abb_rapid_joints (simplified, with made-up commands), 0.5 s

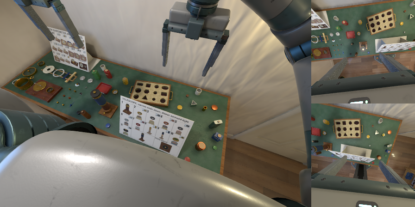R joints 90 7 -63 112 -79 115 -72, 439 28 528, 0 0 -100, 0 -100 0, 128. L joints 108 83 -78 117 107 -115 38, 405 493 547, 0 0 -100, 0 -100 0, 128. Torso joints 885. Base. Camera 114 16 813, 47 17 -87, 34 -94 0
T_ROB_R: MoveAbsJ [90.5,7.2,-62.7,112.2,-78.5,115.1,-72.4], v10, fine, tool0;
T_ROB_R: g_MoveTo 128.0;
T_ROB_L: MoveAbsJ [108.3,82.9,-78.2,117.3,106.8,-115.1,38.4], v10, fine, tool0;
T_ROB_L: g_MoveTo 128.0;
Set_torso [884.6];
Set_base [0.0,0.0,0.0];

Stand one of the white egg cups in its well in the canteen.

T_ROB_R: MoveAbsJ [90.5,7.2,-62.6,112.4,-78.3,115.1,-72.1], v300, fine, tool0;
T_ROB_L: MoveAbsJ [108.4,82.9,-78.2,117.4,107.0,-115.2,38.6], v300, fine, tool0;
Set_base [45.9,106.6,0.1];
